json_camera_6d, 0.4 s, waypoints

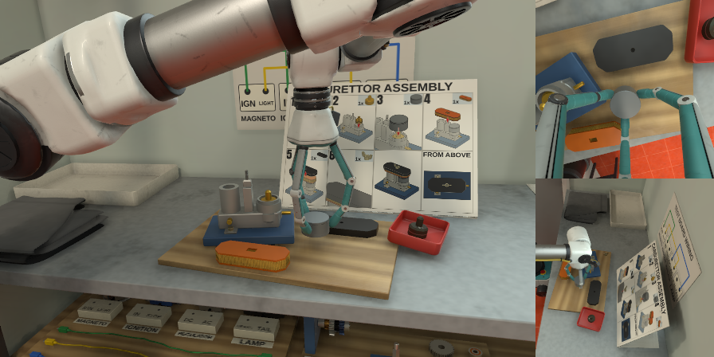R 84 76 763, 6 95 31, 45 25 -86, 43, tips 0 -27 198, 24 15 199, -25 15 199. Base. Camera 370, -6 -95 -31
{"arm": {"position": [0.084, 0.076, 0.763], "rotation": [0.889, -0.189, 0.417, 0.454, 0.250, -0.855], "gripper": 0.043, "thumb": [0.000, -0.027, 0.198], "index": [0.024, 0.015, 0.199], "middle": [-0.025, 0.015, 0.199]}, "base": [0.000, 0.000, 0.000]}

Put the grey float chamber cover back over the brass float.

{"arm": {"position": [0.023, -0.002, 0.786], "rotation": [0.888, -0.186, 0.421, 0.457, 0.251, -0.853], "gripper": 0.028, "thumb": [0.000, -0.003, 0.191], "index": [-0.007, -0.004, 0.187], "middle": [0.008, -0.004, 0.187]}, "base": [0.000, 0.000, 0.000]}
